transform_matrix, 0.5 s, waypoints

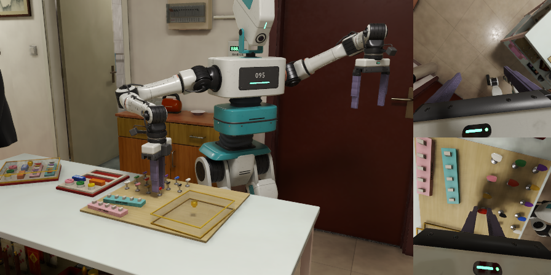R 322 -528 42, 0 0 -100, -66 75 0, 28. L 521 235 313, 0 0 -100, 0 -100 0, 128. Base. Camera 1497 -923 538, -87 43 -25, 44 90 0
right matrix: -0.752 -0.659 0.001 0.322 -0.659 0.752 -0.002 -0.528 0.001 -0.002 -1.000 0.042; gripper: 0.028
left matrix: 1.000 0.000 0.001 0.521 0.000 -1.000 0.000 0.235 0.001 0.000 -1.000 0.313; gripper: 0.128
base: 0.000 0.000 0.000

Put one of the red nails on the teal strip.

right matrix: -0.702 -0.713 -0.002 0.353 -0.713 0.702 0.006 -0.582 -0.003 0.005 -1.000 0.064; gripper: 0.024
